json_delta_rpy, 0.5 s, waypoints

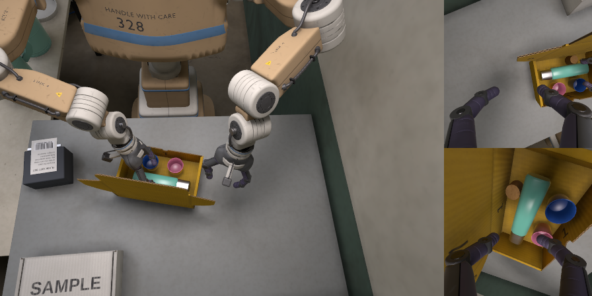R 454 -33 124, 26 32 -91, -96 2 -26, 58, tips 0 -38 146, 0 37 147. L 516 168 235, 22 -14 -96, -36 -93 5, 59, tips 0 38 146, 0 -37 147. Base. Camera 690 76 960, -34 12 -93, 8 99 10

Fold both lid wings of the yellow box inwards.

{"right": {"position": {"x": -9.2, "y": -66.4, "z": 52.1}, "rotation": {"roll": -16.3, "pitch": -6.4, "yaw": 35.4}, "grip": 0.47, "thumb": {"thumb_x": 0.0, "thumb_y": -0.3, "thumb_z": 0.0}, "index": {"index_x": 0.0, "index_y": 0.6, "index_z": 0.6}}, "left": {"position": {"x": 28.4, "y": -56.6, "z": 21.0}, "rotation": {"roll": -2.9, "pitch": -1.5, "yaw": -14.5}, "thumb": {"thumb_x": 0.0, "thumb_y": 0.3, "thumb_z": 0.0}, "index": {"index_x": 0.0, "index_y": -0.7, "index_z": 0.0}}}
